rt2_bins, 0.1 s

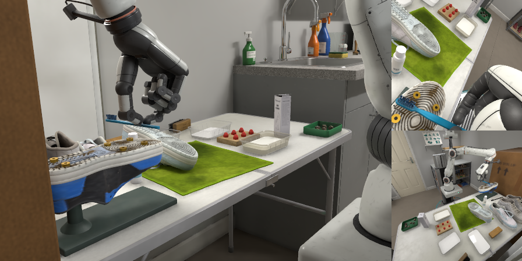R 460 300 899, -1 19 -98, -2 -98 -19, 0, tips 23 52 155, 26 78 158, 9 64 90, -15 61 80, -31 59 73. Base. Camera -112 767 1072, 66 -71 -24, -74 -67 -3

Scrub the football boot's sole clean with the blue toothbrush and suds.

0 128 128 129 154 129 127 255 128 128 128 128 128 128 128 128 128 128 128 128 128 128 128 128 128 128
